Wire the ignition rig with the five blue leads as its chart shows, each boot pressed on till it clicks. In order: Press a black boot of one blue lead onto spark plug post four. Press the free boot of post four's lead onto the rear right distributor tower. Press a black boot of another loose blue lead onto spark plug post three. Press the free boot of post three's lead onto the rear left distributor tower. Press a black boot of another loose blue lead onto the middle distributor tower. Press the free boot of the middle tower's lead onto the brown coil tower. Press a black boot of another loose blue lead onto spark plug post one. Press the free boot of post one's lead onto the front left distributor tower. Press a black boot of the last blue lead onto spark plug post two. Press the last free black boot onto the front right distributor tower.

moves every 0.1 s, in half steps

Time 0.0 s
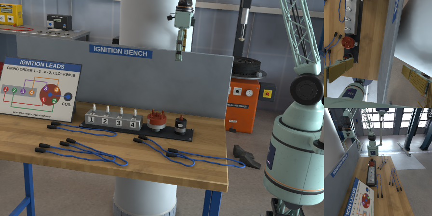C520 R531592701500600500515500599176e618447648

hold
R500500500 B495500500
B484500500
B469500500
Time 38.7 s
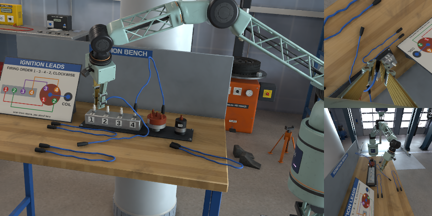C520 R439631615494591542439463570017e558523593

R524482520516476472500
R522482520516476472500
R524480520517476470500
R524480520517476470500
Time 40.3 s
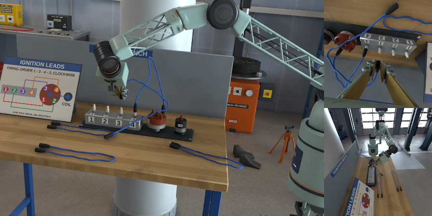C520 R460630641512570571401501515017e557524593

R501520510
R501510506
hold
hold
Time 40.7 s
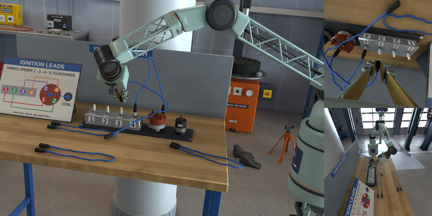C520 R460633642512569571401501515017e557525594

hold
hold
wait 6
R500510500502500500500
R498522498504500498500
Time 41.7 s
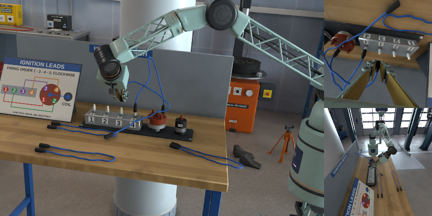C520 R460634642511569571401501515017e557525594

R498528498
R498528500506500497500
R498522500
R498518500
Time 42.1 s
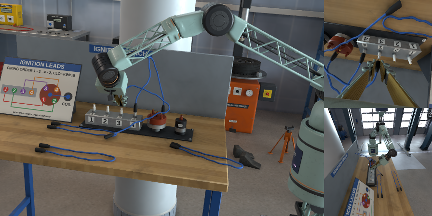C520 R460639642513567573401502515017e554530593

R502514500
R500516500
R500518498
R500518500
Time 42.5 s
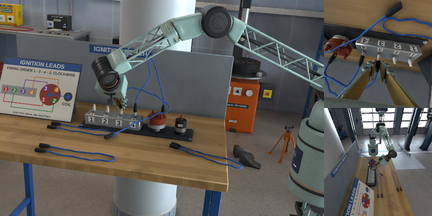C520 R460643642513567574401502515017e553532592

R500520500
R500522500
R500522500
R500526500
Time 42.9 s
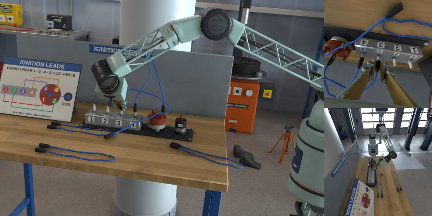C520 R460644642513566574401502515017e552534592

hold
hold
hold
R500512502
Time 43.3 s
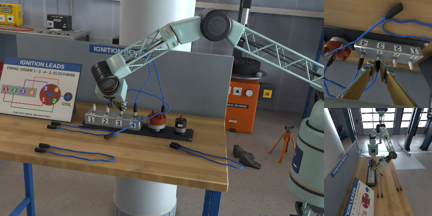C520 R460645642513565575401502515017e552535592

R500508502
R500502500
R500498500
R500496500
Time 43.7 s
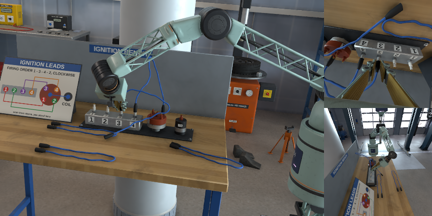C520 R460645642512567574401502515017e553534592

hold
hold
hold
R500498500500500500510
R500498500500500500507
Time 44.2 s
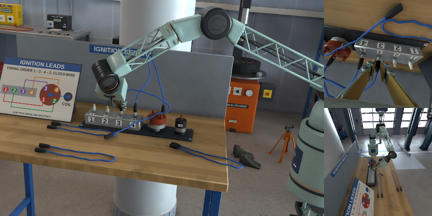C520 R460645642512567573401502515023e553533592

hold
hold
R500496496
R499488488
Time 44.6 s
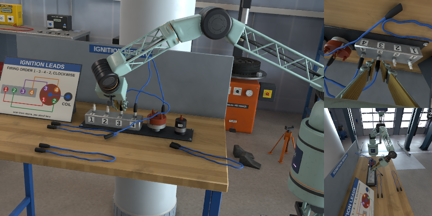C520 R460644641513567573401502515024e553533592

R496480476
R495474468
R494466460
R492456455
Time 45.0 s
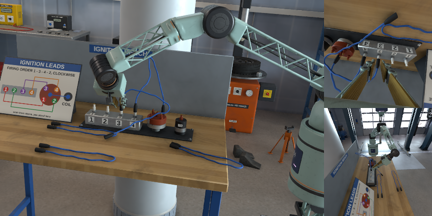C520 R459639635512567573401502515024e554532589

R489448443498502500500
R488442431496504500500
R490444435491508507506
R491460451483514514500
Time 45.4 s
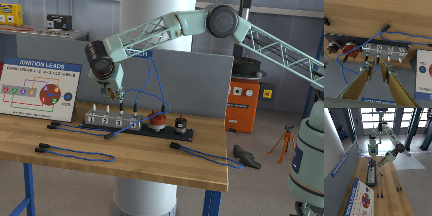C520 R456626620512571569402499518030e556530583

R493474468475518516507
R494484474472520519500
R496488478472520519500
R494494478472520519500
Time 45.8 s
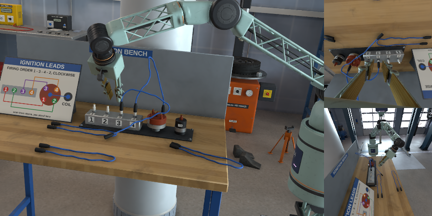C520 R455622615510584553406491533033e558523587

R492506483472520519500
R495518490470520521500
R496526496470520521500
R498528498470520521500
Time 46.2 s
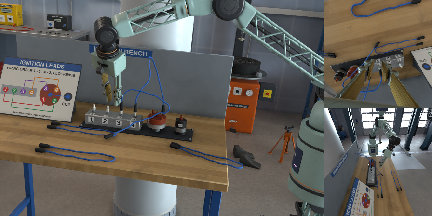C520 R454625613505592538413486546033e562515594

R496530496468520521500
R500528500468520521500
R500528500470520521500
R500528500470520521500
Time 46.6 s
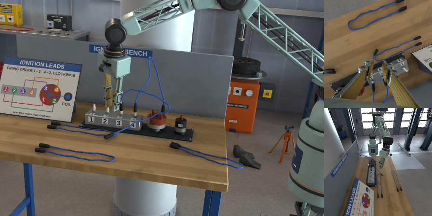C520 R453632612496598519423485562033e567506602

R498526500470520521500
R500526502470518521500
R500530500470518521500
R500528500470520521500
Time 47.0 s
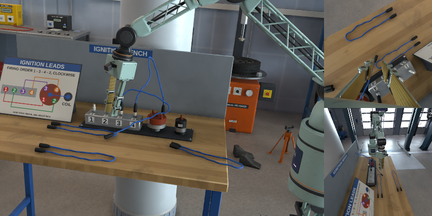C520 R453639611481598499436488576033e572499610

R498528500470520521500
R500528500470518521500
R500530502472518519500
R500532502475516516500
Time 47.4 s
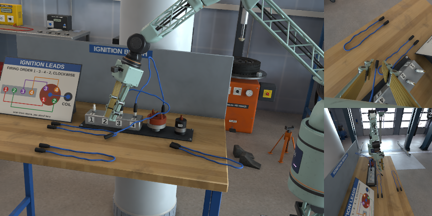C520 R452645611467593485448496586033e575495617

R500536502481512514500
R500540504487508509500
R500538504492504505500
R500528502
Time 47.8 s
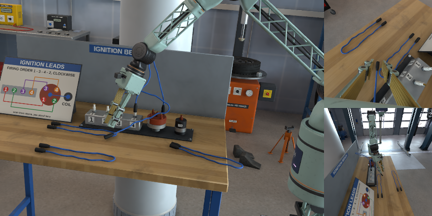C520 R452652611461590479453500588033e573497621

R500514500
R500504500
R500502502
hold
hold
